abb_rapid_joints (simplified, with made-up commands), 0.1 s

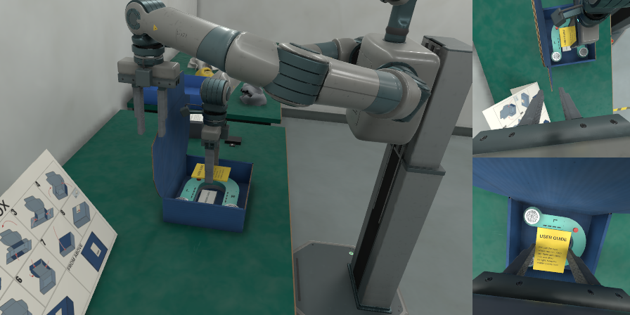R joints 85 -15 -90 67 -95 89 -97, 564 228 120, 0 0 -100, -3 -100 0, 79. L joints 111 46 -100 72 102 -98 -65, 692 405 326, 0 0 -100, -100 3 0, 40. Torso joints 688. Base. Camera 435 1194 715, 5 -87 -48, -99 -10 8
T_ROB_R: MoveAbsJ [85.3,-14.5,-90.3,66.5,-94.6,89.1,-97.2], v10, fine, tool0;
T_ROB_R: g_MoveTo 79.2;
T_ROB_L: MoveAbsJ [110.7,45.5,-100.5,72.5,102.3,-98.2,-65.0], v10, fine, tool0;
T_ROB_L: g_MoveTo 39.6;
Set_torso [688.3];
Set_base [0.0,0.0,0.0];

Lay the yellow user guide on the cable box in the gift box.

T_ROB_R: MoveAbsJ [84.6,-14.6,-90.9,66.1,-95.2,88.5,-97.6], v30, fine, tool0;
T_ROB_R: g_MoveTo 76.3;
Set_base [0.2,0.2,0.0];
